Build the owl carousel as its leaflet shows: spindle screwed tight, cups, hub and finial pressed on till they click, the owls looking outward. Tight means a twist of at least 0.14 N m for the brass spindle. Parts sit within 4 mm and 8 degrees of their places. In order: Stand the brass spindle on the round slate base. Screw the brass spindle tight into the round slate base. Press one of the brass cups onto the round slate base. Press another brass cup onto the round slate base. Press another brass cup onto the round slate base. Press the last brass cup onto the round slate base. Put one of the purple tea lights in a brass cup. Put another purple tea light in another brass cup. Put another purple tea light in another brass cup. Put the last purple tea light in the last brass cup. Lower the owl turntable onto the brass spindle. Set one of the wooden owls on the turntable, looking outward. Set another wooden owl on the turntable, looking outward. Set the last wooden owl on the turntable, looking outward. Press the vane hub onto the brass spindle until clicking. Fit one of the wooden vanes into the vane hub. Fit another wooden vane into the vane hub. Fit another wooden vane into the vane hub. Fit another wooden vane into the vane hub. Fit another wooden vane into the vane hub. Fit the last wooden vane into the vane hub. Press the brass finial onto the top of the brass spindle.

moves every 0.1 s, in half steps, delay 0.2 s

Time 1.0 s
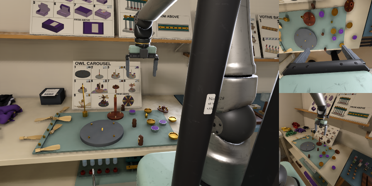C520 R506551445500600500599500516110e547458372

hold
R500494500
R500480500e500482500
R500464500e500464500
R500456500e500456500
R500456500e500458500
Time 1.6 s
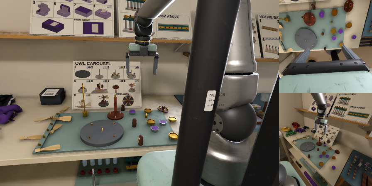C520 R506547445500600500599500516110e548456372

R500464500e498460501
R500478500e499470503
hold
hold
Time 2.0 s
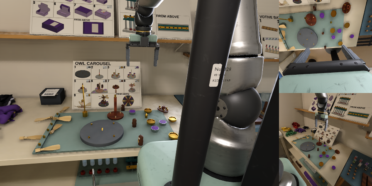C520 R506538445500600500599500516110e547447372

hold
hold
hold
R477506508500488500500
R452514516500476500460
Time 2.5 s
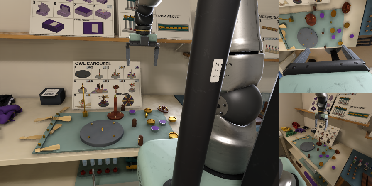C520 R506538445500600500599500516110e547445372

R426522525500458500460
R410526529500442500460
R401528533500430500460
R399528532500424500464
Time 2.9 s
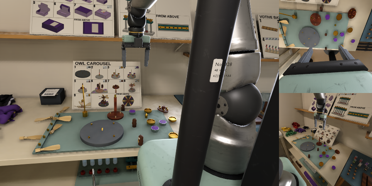C520 R496541448500600500594500534074e543448378

R400528532501420502500
R400530532501416502500
R401530533501414502500
R401528533501414502500
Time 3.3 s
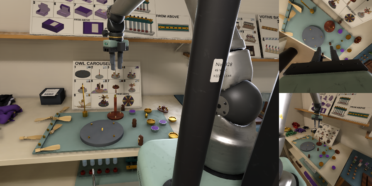C520 R474547455500600499560500580029e531457393

R401528533503418501500
R401530533503422501500
R401534533500430500500
R407536531500440500500
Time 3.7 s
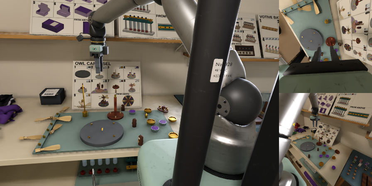C520 R452553463500600500499500600029e519472406

R431538523501456502500
R460534513503474501500
R482520508
R493506503500498500500
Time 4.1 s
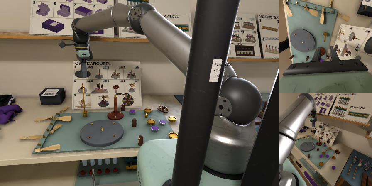C520 R433561469500600499455501589029e504494414

hold
hold
R503516488
R507534480
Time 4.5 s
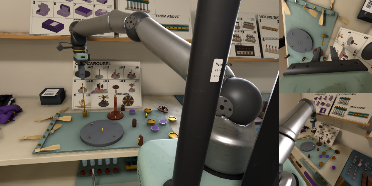C520 R431564470500600500451501587029e502498415

R506548484
R502560495
R502566499
R500564500
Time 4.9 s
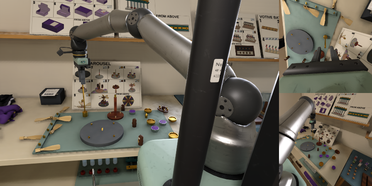C520 R432570467500600500451500587029e503496415

R500556500
R500544500
R500524500
R500508500
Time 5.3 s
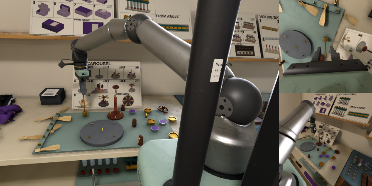C520 R432584467500600500451501587029e502501416

hold
hold
R500498500501500502470
hold
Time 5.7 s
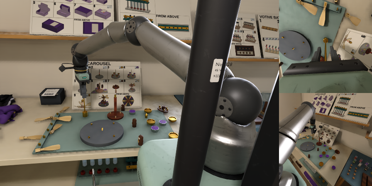C520 R432588467500600500451500587029e502502417

hold
R500500500
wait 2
R500482500
R500464500
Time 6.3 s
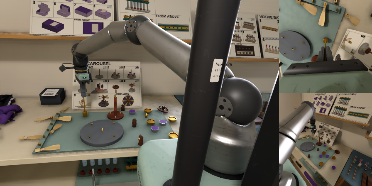C520 R432587467500600500451500587005e502501417

R500456500
R500460500
R500476500
R500492500
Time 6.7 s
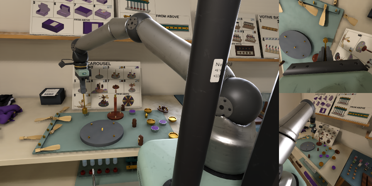C520 R432581467500600500451500587005e503499416

hold
hold
R513498484500488500500
R528496464500472500500
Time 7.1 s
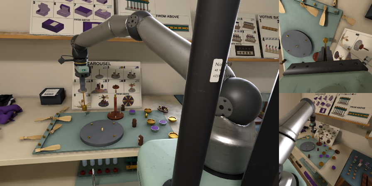C520 R432578467500600500451500587005e503498416

R546490445500450500500
R556490433499430498500
R558490427499420498500
R556490428500418500500
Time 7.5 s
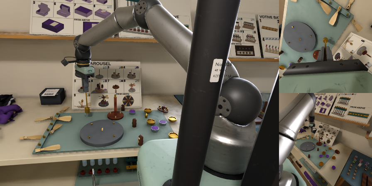C520 R439578458500600500428500570005e510488414

R557492430500418500500
R557492430497418499500
R558496427497420499500
R557500430500428500500
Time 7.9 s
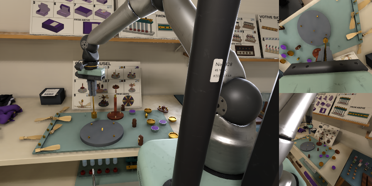C520 R452576442500600501401500514005e523474410

R542512450500454500500
R521524474497478499500
R507518491497490499500
R503504497500498500500
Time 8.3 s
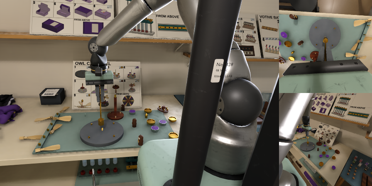C520 R462578429500600500405500470005e532466407

hold
hold
R501504502
R501508502
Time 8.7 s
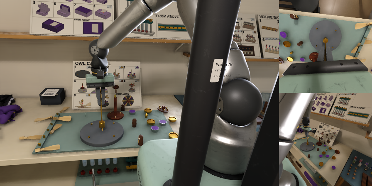C520 R463579428500600500405500467005e533466408

R500508500
R500506500
R500504500
hold
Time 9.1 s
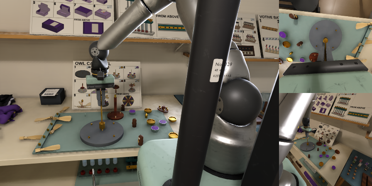C520 R463581429500600500405500468005e532467408

hold
hold
R500504500
R500508500
R500510500
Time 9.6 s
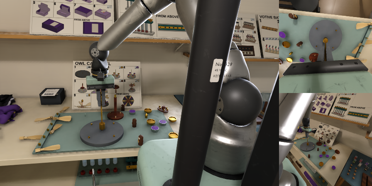C520 R463581429500600500405500468005e532467408

R500508500
R500504500
hold
hold
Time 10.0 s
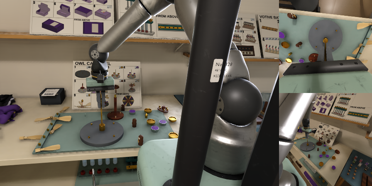C520 R463583429500600500405500467005e531468409

R500502500500548500500
R500502500500596500500
R498502501502610499500
R498502501502612499500
R498502501500614500500
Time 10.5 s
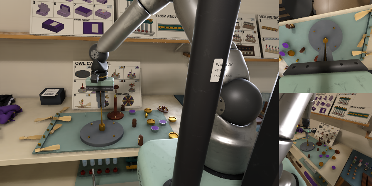C520 R463583428500600500400500503005e529467406

R498502501500612500500
R498502501502612499500
R498502501500612500500
R499502503500612500500
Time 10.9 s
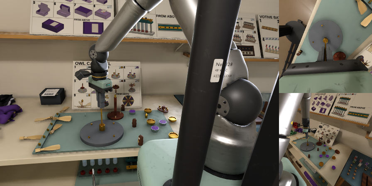C520 R463583429500600500437500578005e524464399

R499502503502612499500
R499502503500612500500
R501502502500612500500
R501502502500612500500
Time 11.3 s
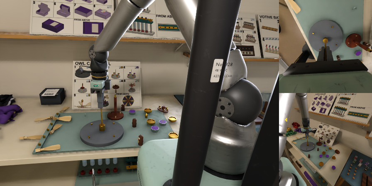C520 R463583429500600500518500598005e519463393

R501502502500612500500
R501502502500612500500
R501502502500612500500
R501502502500612500500
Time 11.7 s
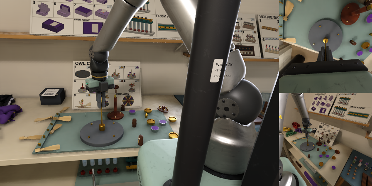C520 R463583429500600500586500551005e514462387

R501502502500612500500
R500502500500612500500
R500502500500612500500
R500502500500612500500
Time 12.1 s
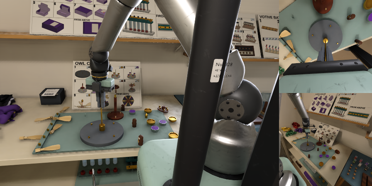C520 R463583429500600500595500468005e509463381

R500502500500612500500e470510465
R500502500500612500500
R500502500500604500500
R500502500500564500500
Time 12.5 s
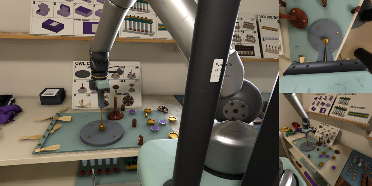C520 R463583429500600500537500407005e503464374

R500500500500522500500
hold
hold
R500502500500500500514
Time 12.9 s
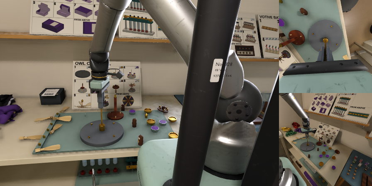C520 R463583429500600500487500401005e500466370

R500502500500500500508
hold
hold
hold
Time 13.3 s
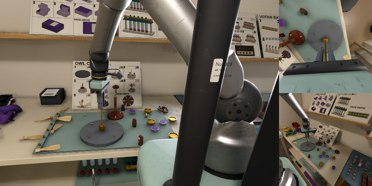C520 R463583429500600500487500401013e500466370

hold
R500500500500452500500
R498500501500404500500
R499500503500388500500
R498500501500388500500
R500500500500388500500
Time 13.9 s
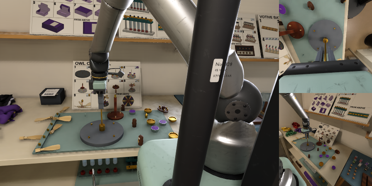C520 R463584429500600500523500403013e502465373

R500500500500388500500
R500498500500388500500
R500498500500388500500
R502500499500390500500
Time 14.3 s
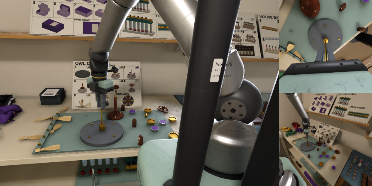C520 R463584429500600500589500454013e507463380

R500502500499390498500
R500500500499388498500
R500500500500388500500
R500500500498388501500
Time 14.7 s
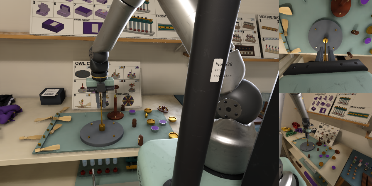C520 R463583429500600501593500537013e513462386

R500500500500388500500
R500500500500388500500
R499500498499388498500
R500502500499388498500
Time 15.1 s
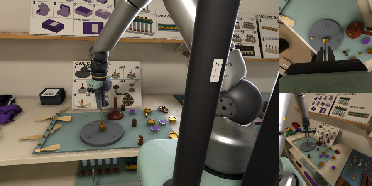C520 R463583429500600500532500595013e518463392

R500500500500388500500
R500500500500388500500
R500500500500388500500
R500500500498390501500e520508526
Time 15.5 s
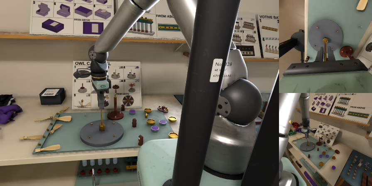C520 R463583429500600500449500586013e523464399

R502500499498388501500
R500500500500388500500
R500502500500396500500
R500500500500436500500
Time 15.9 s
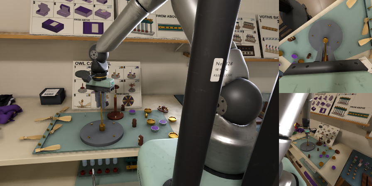C520 R463583429500600500401500517013e528466405

R500500500500478500500
hold
hold
R501500502500502500486
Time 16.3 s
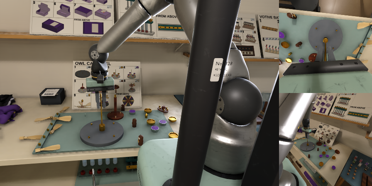C520 R463583429500600500406500467013e531468409

R500500500
hold
hold
hold
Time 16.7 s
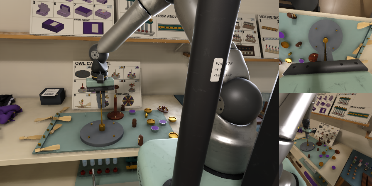C520 R463583429500600500405500468005e531468409

hold
R500500500500548500500
R500500500500596500500
R500500500500610500500
R500500500500612500500
R500500500500612500500
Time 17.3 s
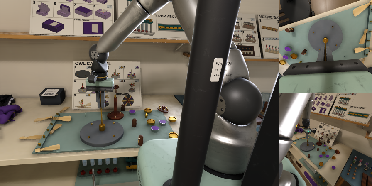C520 R463583429500600500401500514005e529467406

R500500500500612500500
R500500500500612500500
R500500500500612500500
R500500500500612500500
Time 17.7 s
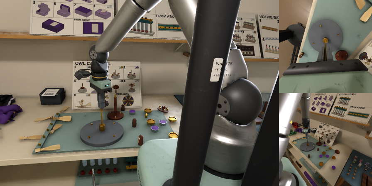C520 R463583429500600500446500584005e523464399

R500500500500612500500
R500500500500612500500
R500500500500612500500
R500500500500612500500
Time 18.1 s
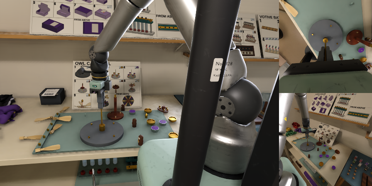C520 R463583429500600500528500596005e518463393

R500500500500612500500
R500500500500612500500
R500500500500612500500
R501500502500612500500
